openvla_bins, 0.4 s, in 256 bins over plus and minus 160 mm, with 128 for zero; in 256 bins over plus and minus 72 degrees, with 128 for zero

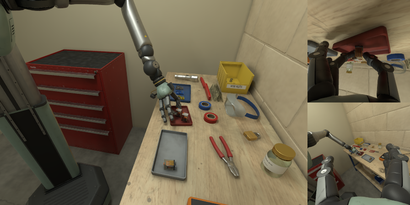R -365 -9 32, 75 -31 58, 64 57 -52, 126, tips 0 -75 145, 23 74 147, 0 74 147, -23 74 147. L 111 38 716, 52 85 8, 60 -43 68, 20, tips 0 20 145, 23 -79 145, 0 -18 147, -23 -79 145. Camera 463, -1 -83 -55

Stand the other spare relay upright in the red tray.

128 128 128 128 128 128 255 128 128 128 128 128 128 128 128 128 128 128 128 127 125 127 128 129 129 85 128 136 128 128 115 121 128 119 128 128 116 121
